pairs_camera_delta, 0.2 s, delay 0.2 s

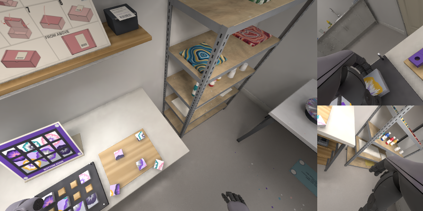R 323 483 611, 16 55 82, 3 -83 56, 96, tips 15 -12 123, 26 105 124, 5 106 125, -16 106 122, -40 102 103. L -551 635 686, 1 52 86, -54 -71 44, 51, tips 14 -13 124, 23 -79 126, 5 -79 126, -12 -43 56, -28 -40 51. Base. Camera 956, 0 -53 -85

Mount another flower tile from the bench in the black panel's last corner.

R: position x=+0 y=+0 z=+0 thumb thumb_x=+0 thumb_y=+0 thumb_z=+0 ring ring_x=+0 ring_y=+0 ring_z=+0 | L: position x=+0 y=+0 z=+0 grip=+6 thumb thumb_x=+0 thumb_y=+4 thumb_z=+0 index index_x=+0 index_y=-4 index_z=+0 middle middle_x=+0 middle_y=-4 middle_z=+0 ring ring_x=+0 ring_y=+0 ring_z=+0 little little_x=+0 little_y=+0 little_z=+0 | base forward=+0 left=+0 turn_left=+0.0
